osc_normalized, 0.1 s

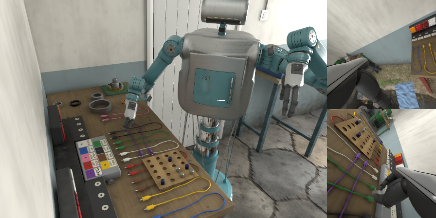R 420 -362 931, 15 -31 -94, 94 34 4, 4, tips 15 33 124, 16 59 125, 7 45 63. L 489 265 1215, 0 0 -100, -100 0 0, 96, tips 15 12 123, 21 -106 124, 4 -106 125. Base. Camera 1286 83 1578, -84 -25 -49, -30 95 3

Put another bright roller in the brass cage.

[-0.074, -0.131, 0.000, -0.008, 0.006, -0.100, 1.00, 0.000, 0.000, 0.000, 0.000, 0.000, 0.000, 0.000, 0.000, 0.000, 0.000, 0.000, 0.000, 0.000, 0.000, 0.000, -1.00, 0.000, 0.000, 0.000, 0.000, 0.000, 0.000, 0.000, 0.000, 0.000, 0.000, 0.000, 0.000]
